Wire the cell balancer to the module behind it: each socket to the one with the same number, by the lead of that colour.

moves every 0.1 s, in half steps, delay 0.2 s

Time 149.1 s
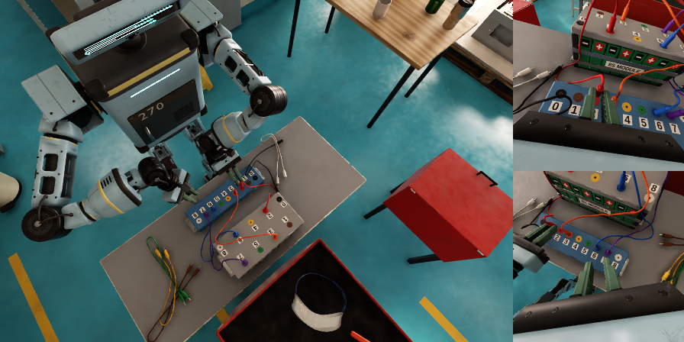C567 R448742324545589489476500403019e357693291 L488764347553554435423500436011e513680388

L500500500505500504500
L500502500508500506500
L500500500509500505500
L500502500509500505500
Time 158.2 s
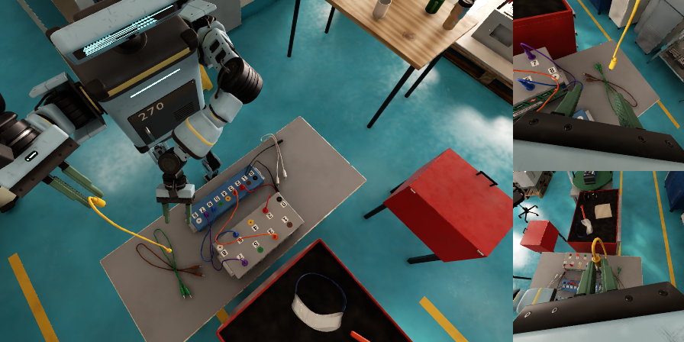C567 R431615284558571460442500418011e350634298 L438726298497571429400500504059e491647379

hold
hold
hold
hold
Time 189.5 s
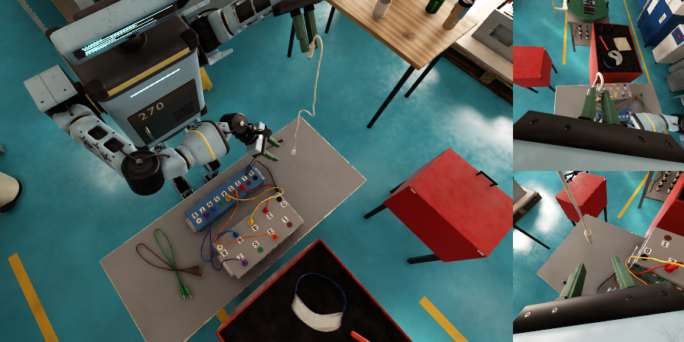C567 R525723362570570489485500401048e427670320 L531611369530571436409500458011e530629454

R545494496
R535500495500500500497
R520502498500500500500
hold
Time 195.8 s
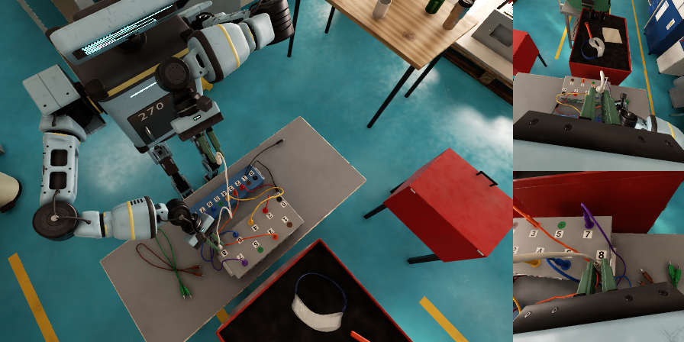C567 R472752282556573460442500419011e372681289 L478655323542567439417500444011e513625409

R499504502 L500500500500498500500
R499500502502500501510
R499498502502500501508
hold
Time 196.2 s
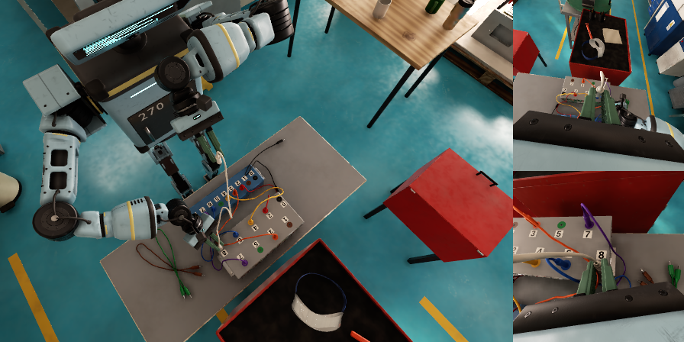C567 R472752282556573460442500419011e372681289 L478655323542567439418500443011e512625409

R500498500
R499498502 L496502499
R492482506 L481506492
R481464510 L466508485
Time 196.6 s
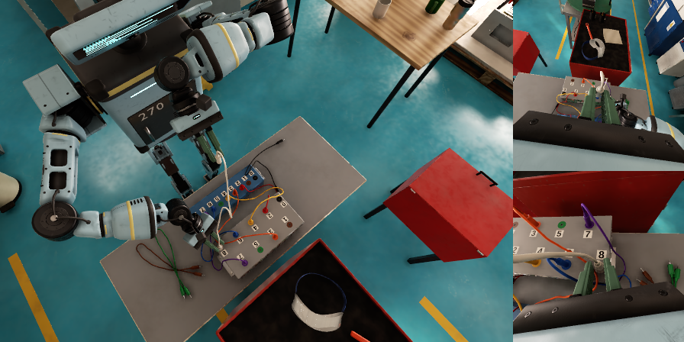C567 R471751282555573461442500419019e372681289 L478655323542567439418500443011e512625409

R464450515500498503500 L454510480
R449452518502494504500 L448512478
R426470514505488507500 L447514477
R404492509507484511500e405470505 L445518475
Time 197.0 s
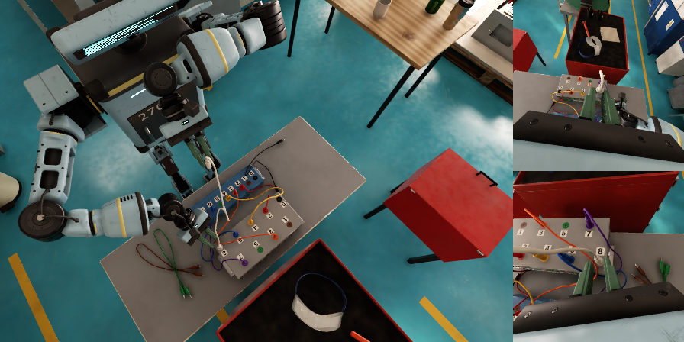C567 R466743284555574461443500418019e367677288 L470657320542567439418500443011e508624404

R397504506508482512500e400474511 L444532474
R397504506508482512500e399480518 L444550474
R396506507508482512500e399488525 L455582479
R397502506505480512500 L469600485
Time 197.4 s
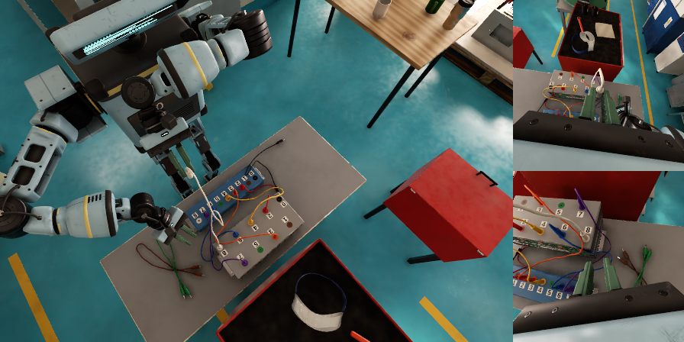C567 R448740286554578470452500412019e348670289 L459661315542567439418500443011e498624396

R397506506505480512500 L479616488
R400504505505482512500 L485622490
R407504506505484512500 L486626491
R418504505504484511500 L488626493
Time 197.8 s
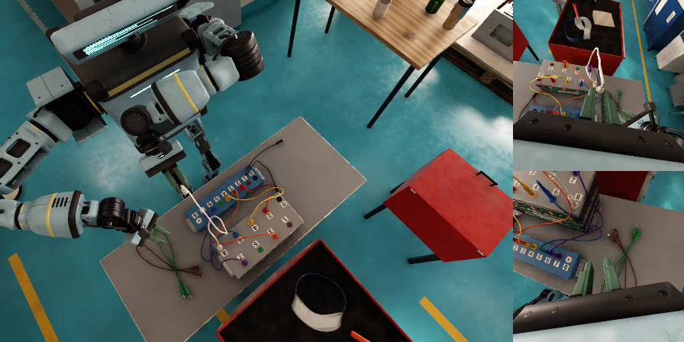C567 R423741288550585482466500406019e325669296 L451685311542567439418500443011e493633386

R439502502501488508500 L487624494
R460502501501492506500 L487622494
R479500501502496504500 L490620497
L492616501
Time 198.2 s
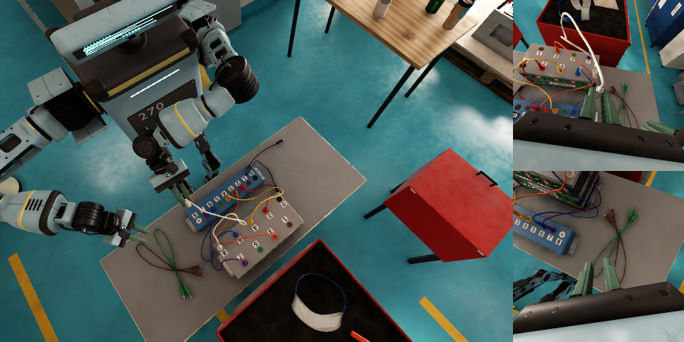C567 R407742289546588489476500403019e310672306 L448712310542567439418500443011e490646378

R498500499 L492612506
L492606509e491586485
L494600508e496592492
L496590505e500594500
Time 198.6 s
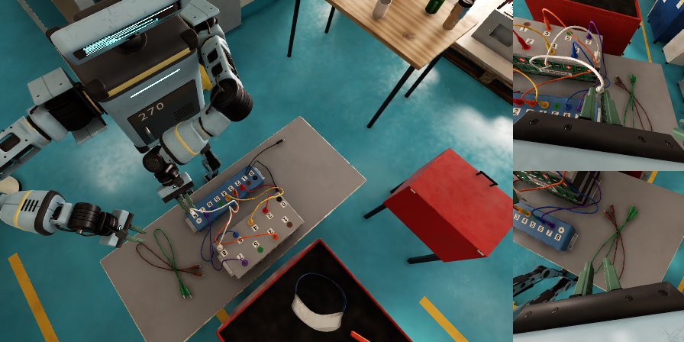C567 R405742289545589490477500403019e308673308 L446737310542567439418500443011e485661373

L497576503e497576503
L500572503e492558501
L500556500e489540501
L500544500e495540506
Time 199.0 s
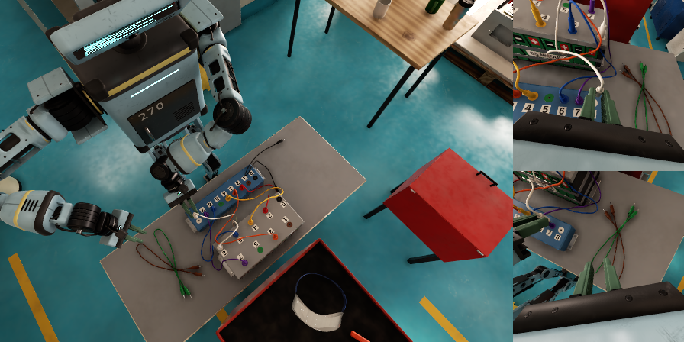C567 R405742289545589490477501403019e307673308 L446756311542567439418500443011e484680372

L499524502e502534507
L500512503e506526505
Le503512503
hold
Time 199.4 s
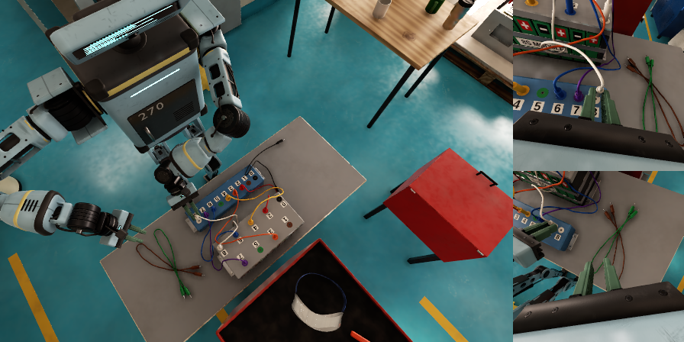C567 R405742289545589490477501403019e308673308 L445764311542567439418499443011e483689373

L500500500
hold
hold
hold
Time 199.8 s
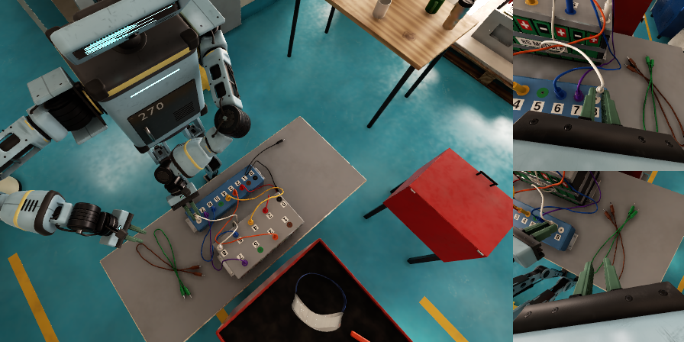C567 R405742289545589490477501403019e308673308 L445764311542567439418499443011e484690374

R503504497499492504500 L499510502504500501500
R506508492501484508503 L496520502509500502500
R509514486501476514500 L497522500506500502500
R510518482503468518500 L500518500
R513520477501460524500 L500520500
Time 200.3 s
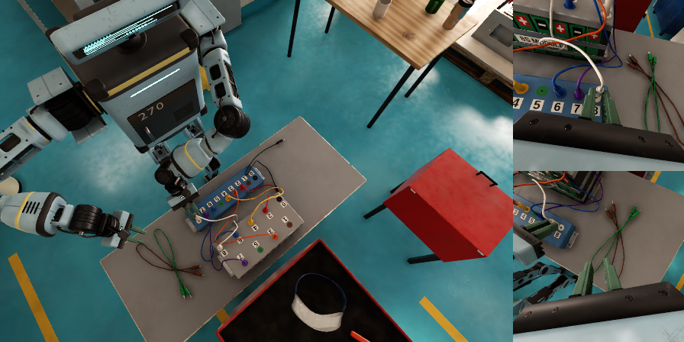C567 R406743288542590493483500402022e310672306 L445767311541569441418501443011e483691374

R514522473498456527505 L500524500
R516524471497454529500 L502530501
R515526469494452529503 L502532501
R516526464491450526500 L502530501
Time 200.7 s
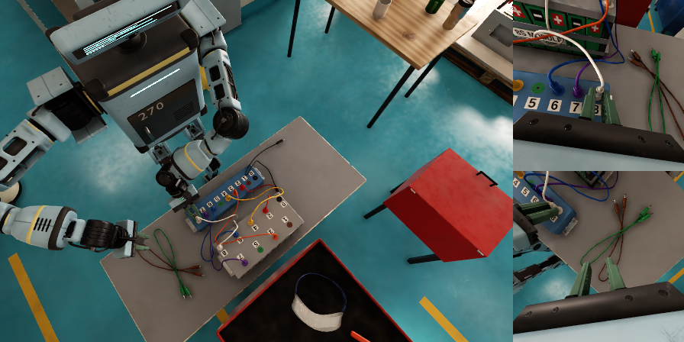C567 R408746284530595502507500400027e323668298 L445770311541569441418500443011e482693374

R518524463490450525503
R518522463485452524500 L500516503
R516522462482452524503 L500512503
R517520460482452522500
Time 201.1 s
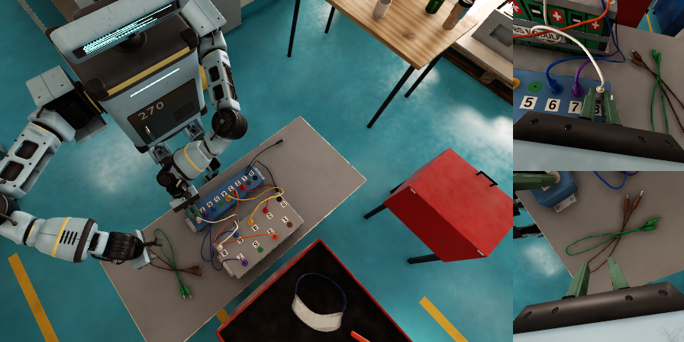C567 R411752278508600504543501410033e341667291 L445772311542568440418500443011e481695374

R520518460479452519500e553512492
R523520459478450518500e545514496
R523520459476450517505e544510497
R523520459474452512500
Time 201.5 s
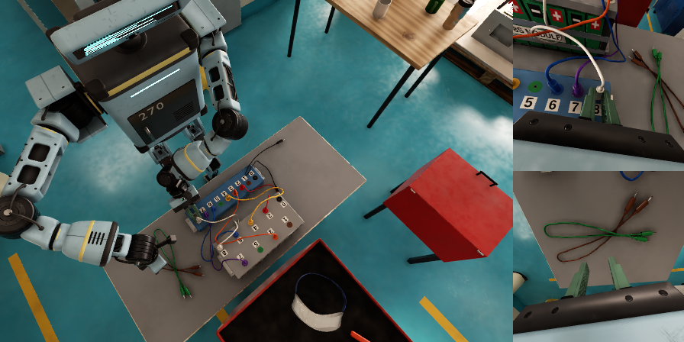C567 R416758269490599489576501435036e354668288 L445772311542568440418500443011e482695374

R525520461474452510503e521520499
R526520459472450508500e516524500
R527520458472452506503e513520500
R530520460472452503500e500530500
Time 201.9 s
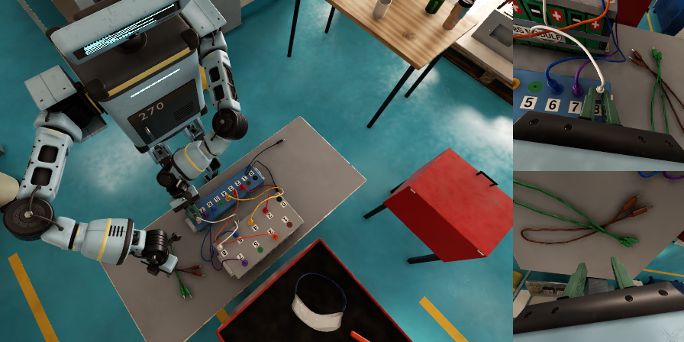C567 R420762261487594469593500462044e362672288 L445772311542568440418500443011e482695374

R531520463472452500500e492532501
R529520462471452497500
R532516464473454496504
R527518470478458495500e485528503
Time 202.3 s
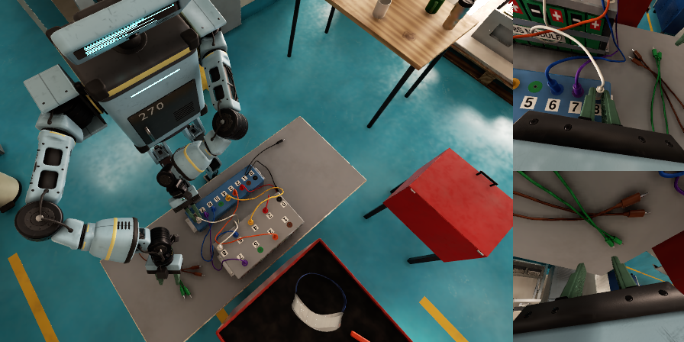C567 R426766253499585448600500498047e363678288 L445772311542568440418500443011e482695374

R522516477481466495500
R511526486488480495500
R505534494
R503526497498498499500
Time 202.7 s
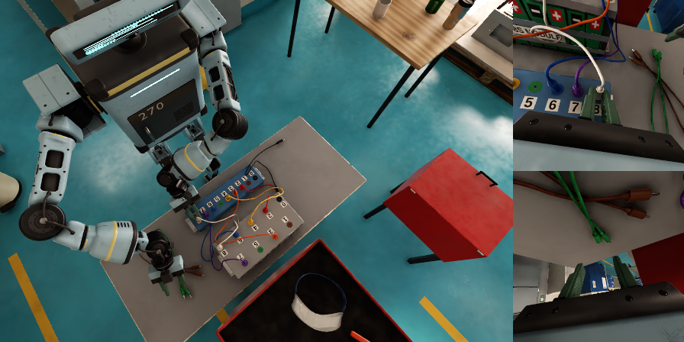C567 R433770245523573435594501533051e361683289 L445772311542568440418500443011e482695374

R501510498
hold
hold
hold
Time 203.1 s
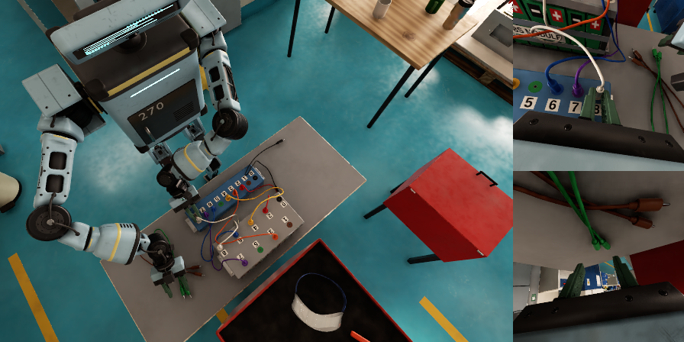C567 R433775244526571434593501537051e362686289 L445772311542568440418500443011e482695374

R504508485500500500464
R510518472
R512522466
R511522468501502498500
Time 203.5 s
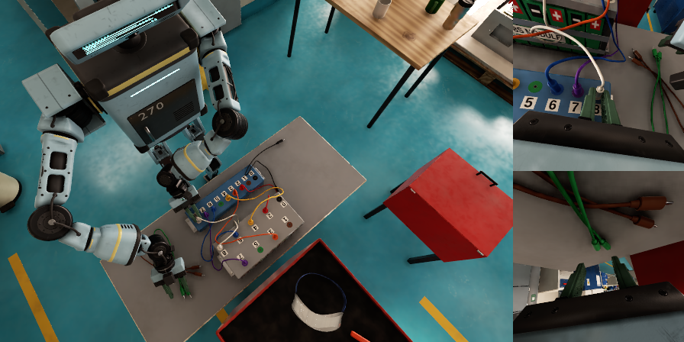C567 R434777242526571434593500537040e362687289 L445772311542568440418500443011e482695374

R508524478
R503524490500500500500
R501524498
R500520500500500500512
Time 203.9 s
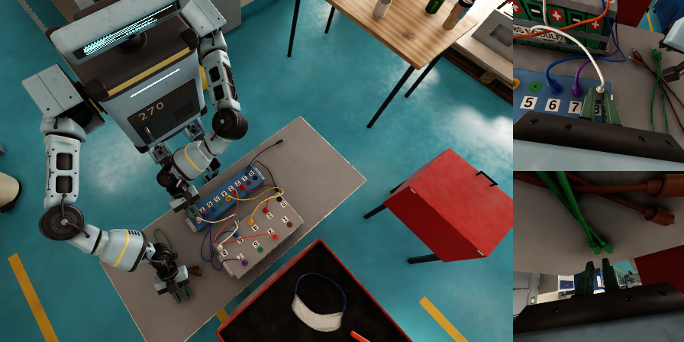C567 R436782237526571434593500536015e367691290 L445772311542568440418500443011e482695374

R504512501
R512506505500500500518
R516506506
R513500503500500500505
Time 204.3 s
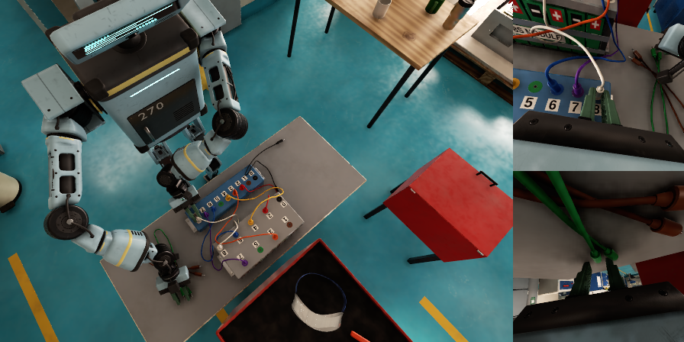C567 R436785237526571434593500536034e369693291 L445772311542568440418500443011e482695374

R512490502
R506478502500500500504
R491468514
R478468523500500500503
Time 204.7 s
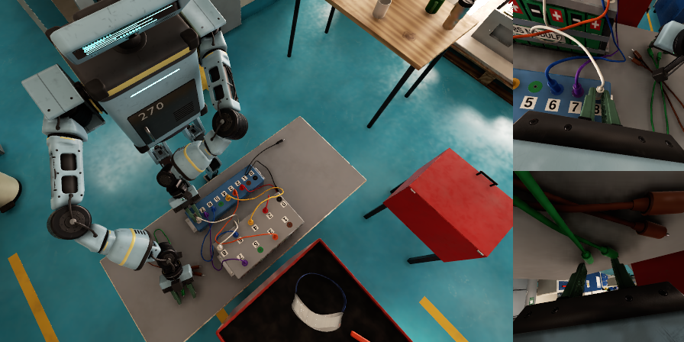C567 R439783238526571434593500536049e371694291 L445772311542568440418500443011e482695374

R476474527e468472492
R478482526e475478495
R487490515e484490497
R493496505e493496499
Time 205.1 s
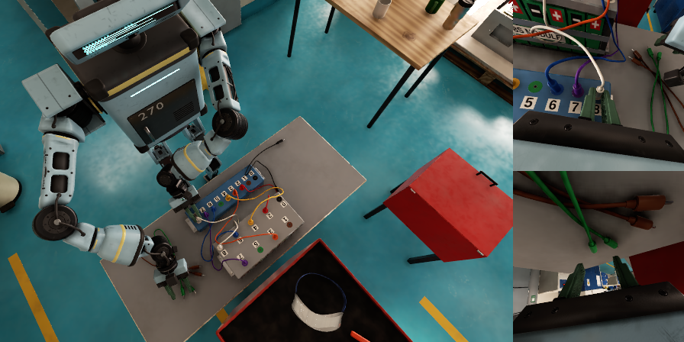C567 R435777243526571434593500536052e365688289 L445772311542568440418500443011e482695374

R497502500e498500499
R501500498
R501502498502500501500
hold
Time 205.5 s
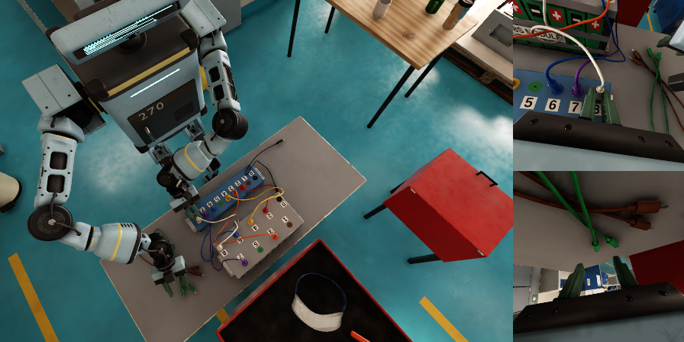C567 R434776245526571434593500536052e362686289 L445772311542568440418500443011e482695374

hold
R500502500
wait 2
R501504498
hold
R500502500
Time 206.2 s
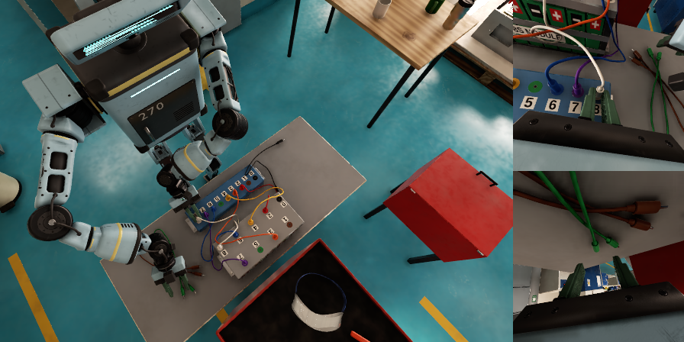C567 R434776245526571434593500536052e362686289 L445772311542568440418500443011e482695374

hold
hold
R500508497506504502468 L499506502
R500514497512508505500 L499500502
R500516497516510506500
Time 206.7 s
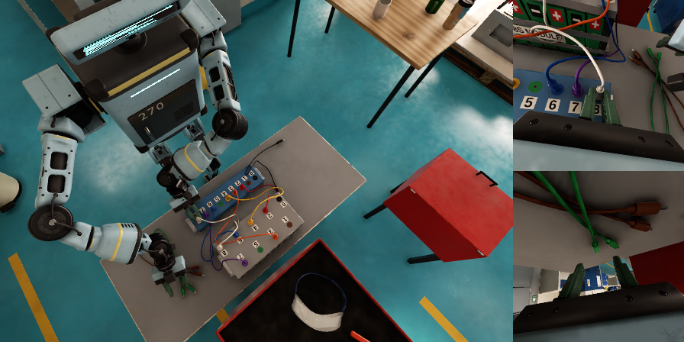C567 R434776245526571434593500536052e363687289 L445772311542568440418500443011e482695374

R498520499516510506500e516508503
R500522500512506505500e509518505
R499526502506502502500e505524507
R500526500
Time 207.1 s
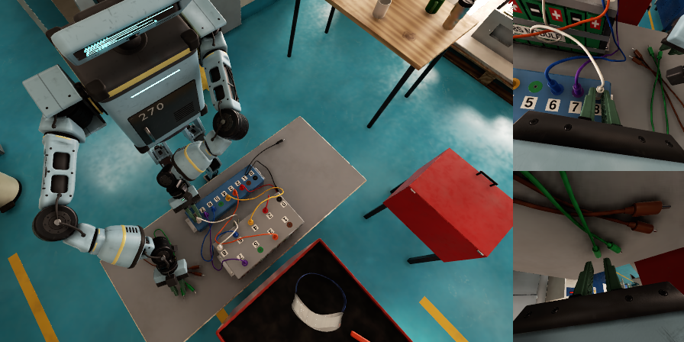C567 R434780244519578441595500530020e366687289 L445772311541570441418500443011e482694374

R500524500500500500480 L499500502502500501510
R500516503 L499500502500500500508
L499500502500500500500
hold
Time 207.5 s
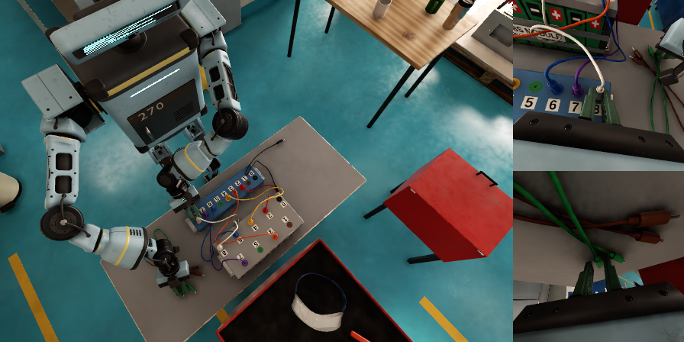C567 R434785244517580443596500529015e367691290 L445772311541570441418500443014e482694374

R497500500 L500498500
R497482500 L498488506
R498458499 L493474512
R500432500 L490466512500502500500
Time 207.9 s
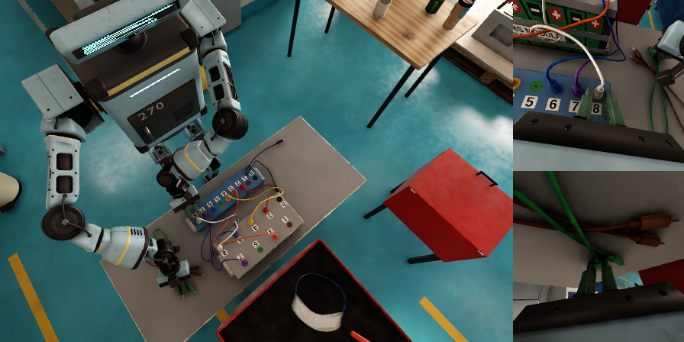C567 R434785244517580442596500529011e367691290 L445772311541570441418500443019e482694374

R499418502 L488462511500504500503
R499402502502502501500 L488456508500506500500
R497392503504506501500 L488452505500508500506
R497396510510518503500e487438497 L491454495500514500500
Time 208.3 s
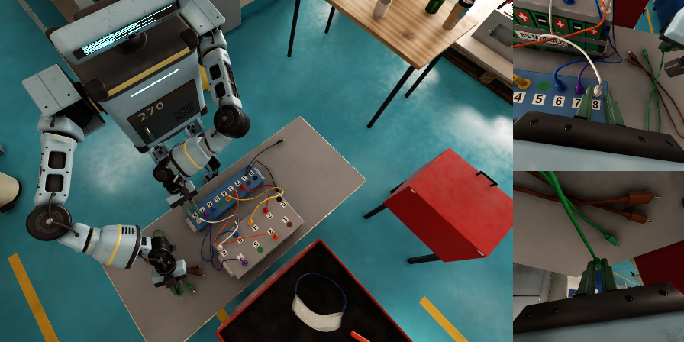C567 R433774244518580442596500529011e362684289 L443766314540570441417500444019e484689374

R493406518517530504500e501444498 L494456485500520500506
R491418526523540503500e510454500 L495456478502522501500
R490428531526546503500 L496456476502522501506
R489432532528548500500 L495458475500524500500
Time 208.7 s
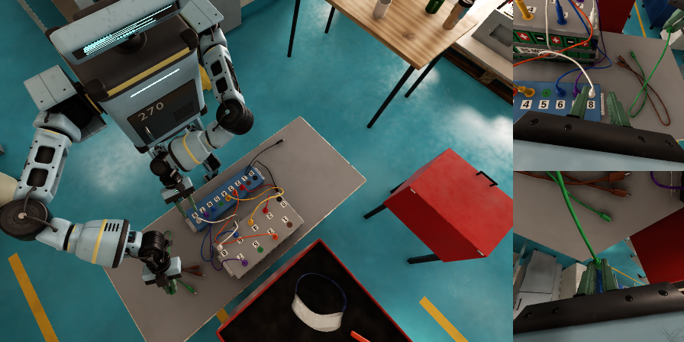C567 R433749246510584447599499517011e359671288 L441754313533570437411500454033e487682373

R490434534528550497500 L495458475500524500505
R493432533528550494500 L496456476500524500500
R495430535528550492500 L496456476500524500506
R496432533526548490500e497472503 L496458476500522500500e521476509
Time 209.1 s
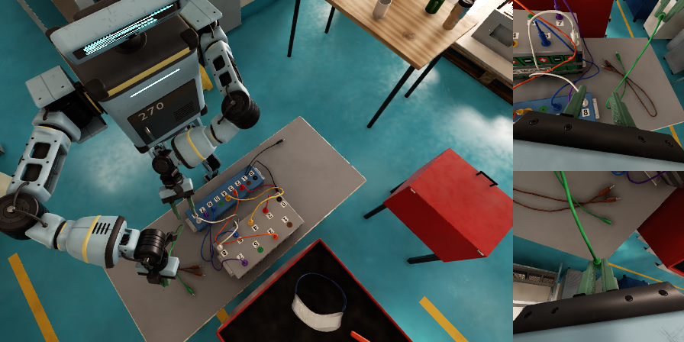C567 R430734253494593464598499482011e361664288 L440745308522570432405500470044e492674375

R496432533525548489500 L495458478500522500504
R498430534524548486500 L495460478500522500500
R499428533522548482500 L495464481500520500504
R500432531521548481500 L497472485502516501500
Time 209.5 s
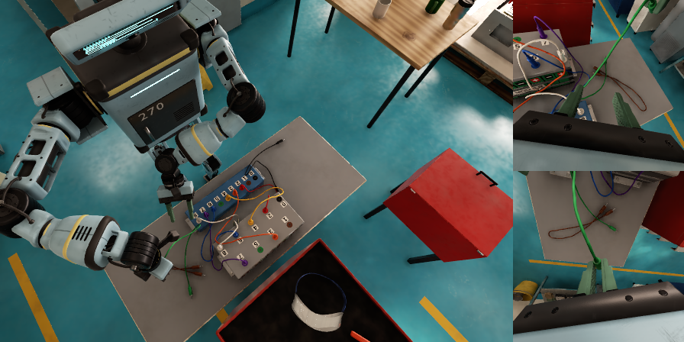C567 R430720260492598484587499451011e360658289 L439737303511570430401500485054e496667377

R500430531519548480500e468480507 L499474486500514500500
R503430531516548477500e462480508 L498480490500510500500
R503428528515548476500e458484510 L498486493500508500500
R503430528513548475500e455488510 L498494496
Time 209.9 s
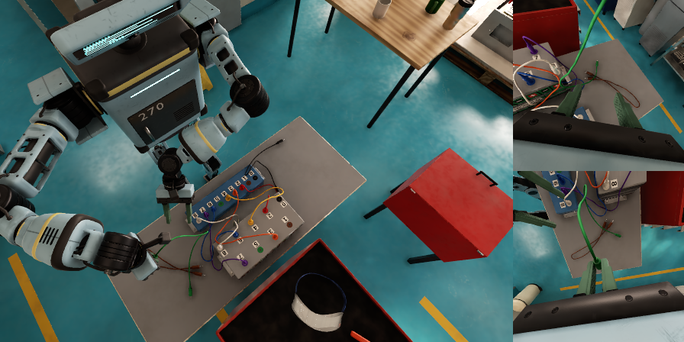C567 R429703268505600503561500420011e354655290 L438729299500571429400500500058e498662378

R504424527510548472500 L500494497500502500500
R504430527509548474500 L500500500
R504426524504548473500
R502426523503548471500
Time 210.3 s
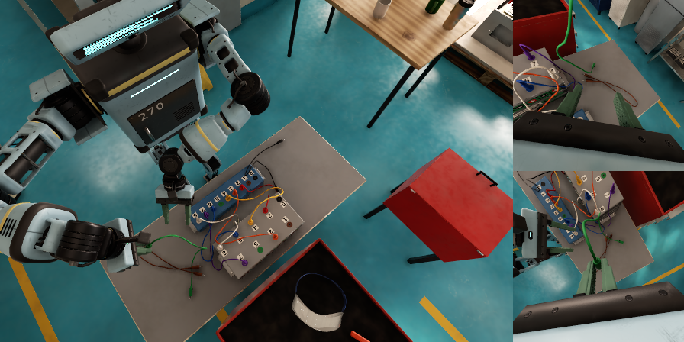C567 R430687274526596507528499404011e345651292 L438726298497571429400500504058e499661379

R501426521500548472500
R502426520497548472500e465484518
R502426520494548472500e472478518
R500424518493548474500e475476518
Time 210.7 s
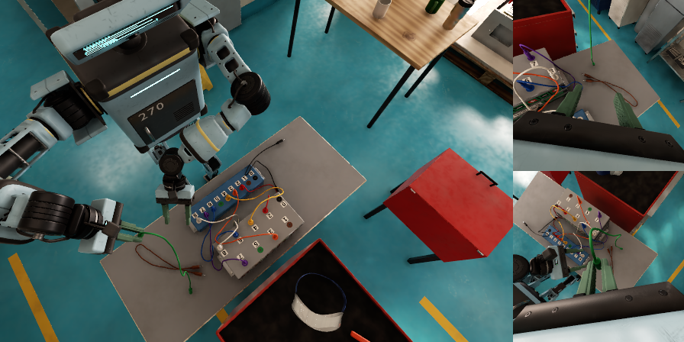C567 R430670279546589495491499400011e335649296 L438726298497571429400500504058e499661379

R497422516492546475500
R497408513489540478500
R500394510491532482500
R501390506495520491500e524446515
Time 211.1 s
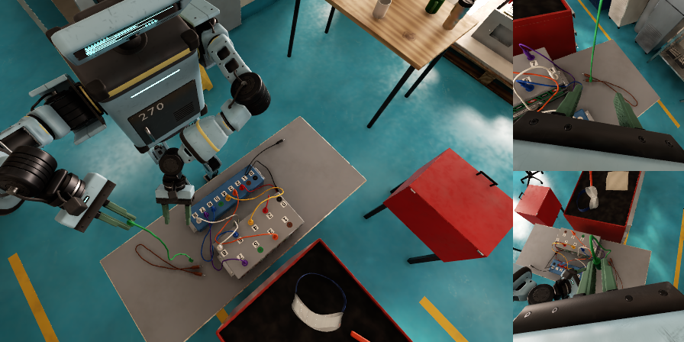C567 R430654283557577472457500410011e330644299 L438726298497571429400500504058e499661379

R500390503498510496500e530442517
R499392502498504499500e532448521
R500402500e533450520
R501424498
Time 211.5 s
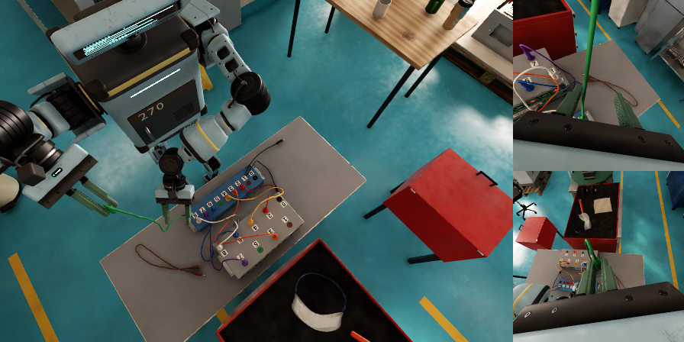C567 R430630285558571460442500418011e335633303 L438726298498571429400500504058e499661379

R500442503
R500474500
hold
hold
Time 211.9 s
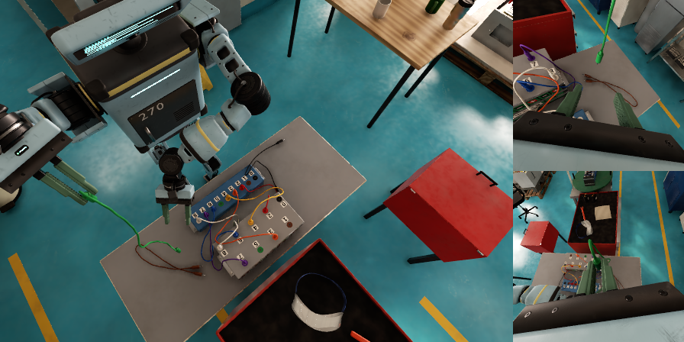C567 R430613285557571459442500418011e341624306 L438726298497571429400500504058e499661379

hold
hold
hold
hold
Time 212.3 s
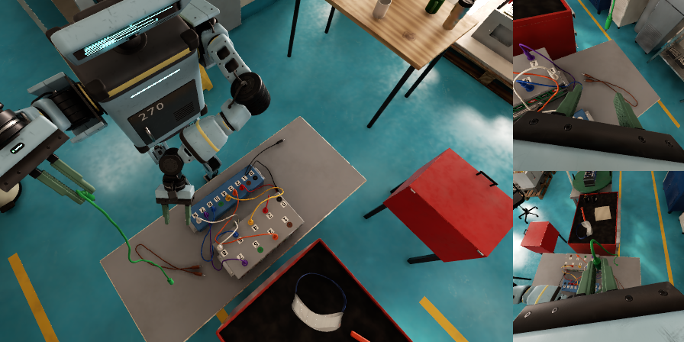C567 R430612285558571459442500418011e342624307 L438726298497571429400500504058e499661379

hold
hold
hold
hold
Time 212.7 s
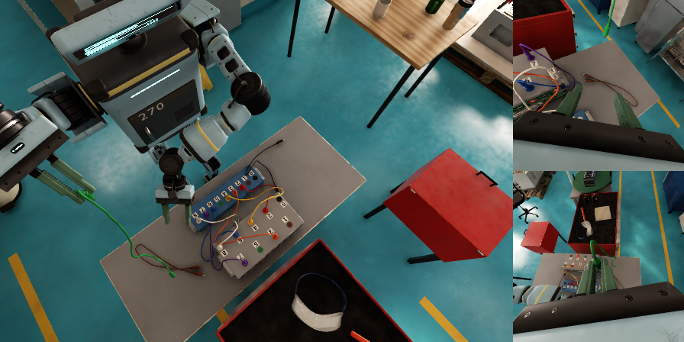C567 R430612285558571459442500418011e342624306 L438726298497571429400500504058e499661379

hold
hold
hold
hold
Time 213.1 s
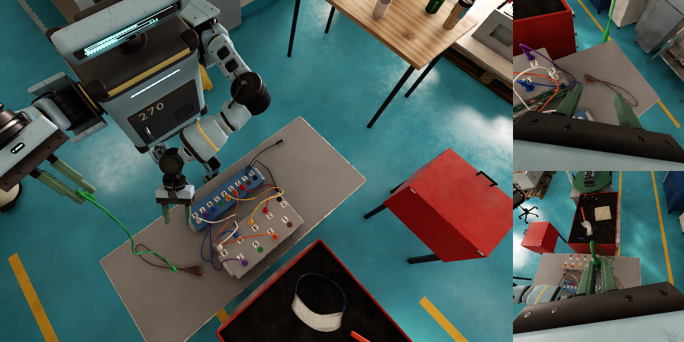C567 R430612285558571459442500418011e342624306 L438726298497571429400500504058e499661379

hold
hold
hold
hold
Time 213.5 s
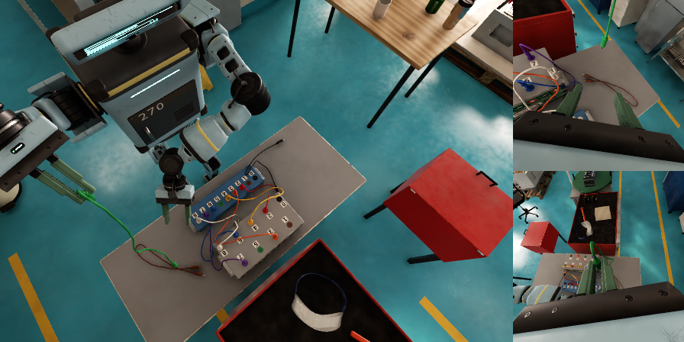C567 R430612285558571459442500418011e342624306 L438726298497571429400500504058e499661379

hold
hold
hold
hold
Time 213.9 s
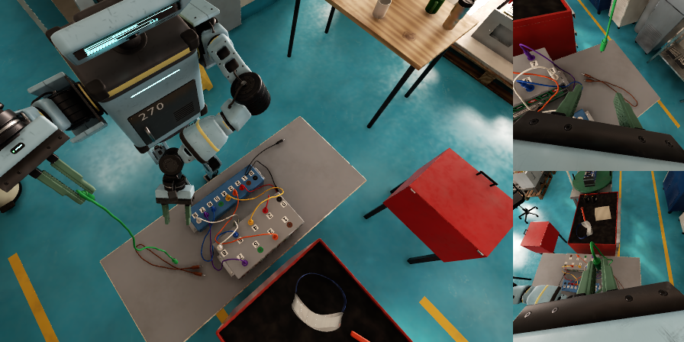C567 R430612285558571459442500418011e342624306 L438726298497571429400500504058e499661379

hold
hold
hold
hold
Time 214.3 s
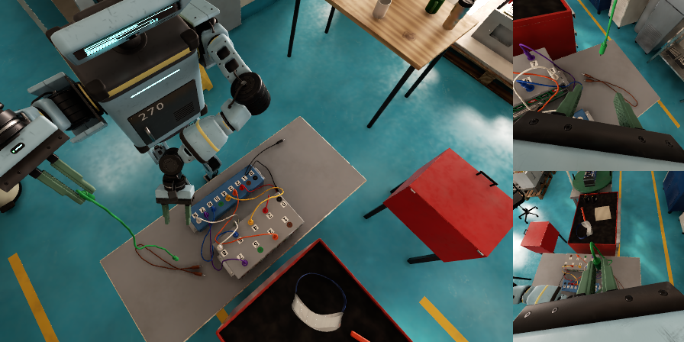C567 R430612285558571459442500418011e342624306 L438726298497571429400500504058e499661379

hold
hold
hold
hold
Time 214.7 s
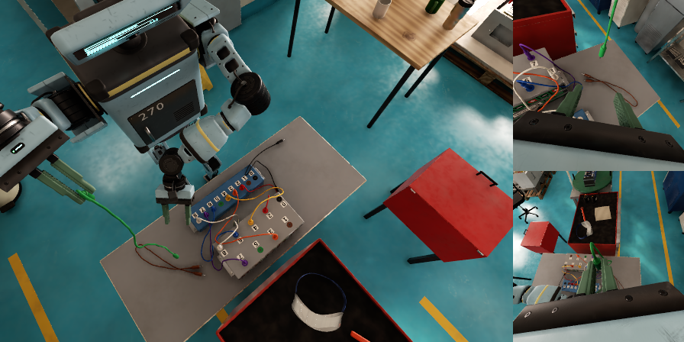C567 R430612285558571459442500418011e342624306 L438726298497571429400500504058e499661379

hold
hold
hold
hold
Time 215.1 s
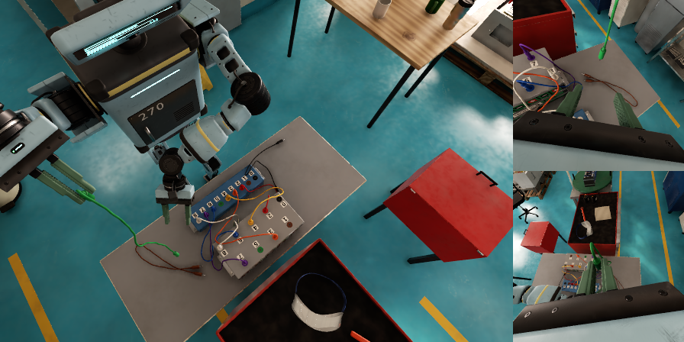C567 R430612285558571459442500418011e342624306 L438726298497571429400500504058e499661379

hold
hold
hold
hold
